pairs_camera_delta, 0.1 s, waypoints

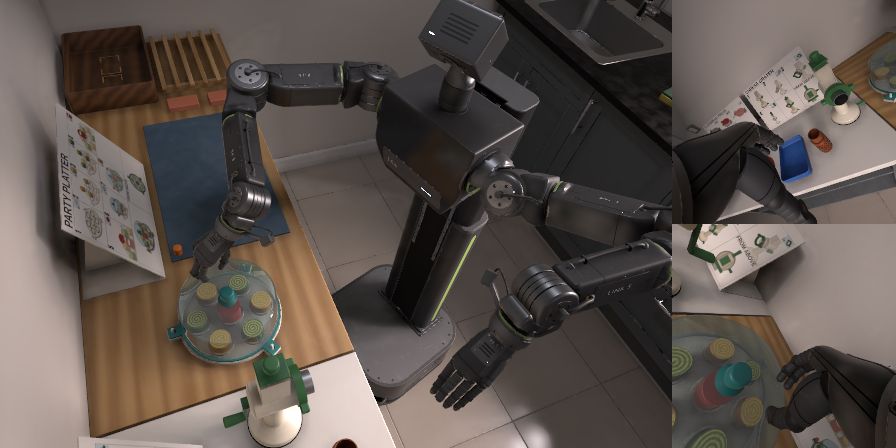R -272 104 1065, -19 55 81, -73 48 -49, 30, tips 13 19 104, 20 62 105, 5 61 105, -8 34 55, -18 33 50. L 199 245 787, -8 62 78, 78 -45 43, 81, tips 13 10 103, 18 -89 104, 3 -90 105, -11 -90 102, -24 -88 86. Base. Camera 1062, 8 -62 -78

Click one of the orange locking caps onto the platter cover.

R: position x=-68 y=-47 z=+62 rotation rx=+10.0 ry=-15.7 rz=-4.8 grip=+2 thumb thumb_x=+0 thumb_y=-2 thumb_z=+0 index index_x=+0 index_y=+0 index_z=+0 middle middle_x=+0 middle_y=+0 middle_z=+0 ring ring_x=+0 ring_y=+0 ring_z=+1 little little_x=+0 little_y=+0 little_z=+1 | L: position x=-1 y=+0 z=+0 rotation rx=-0.1 ry=+0.0 rz=+0.0 | base forward=+0 left=+0 turn_left=+0.0
